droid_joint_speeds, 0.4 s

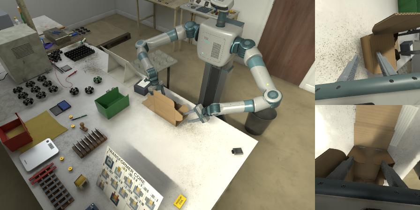R joints 68 43 -83 104 -98 69 -30, 575 -139 869, 0 33 -94, -100 2 0, 91. L joints 70 52 -97 106 98 -32 42, 571 124 864, 13 -69 -71, -2 -72 69, 59. Torso joints 751. Base. Camera 1480 622 2015, -53 -47 -71, -65 76 -1

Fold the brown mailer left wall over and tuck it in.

[0.00, 0.00, 0.00, 0.01, -0.01, 0.00, 0.01, 0.28, 0.02, 0.00, -0.03, 0.00, 0.02, 0.02, -0.01, 0.53, -0.001, 0.000, 0.000, 0.002]
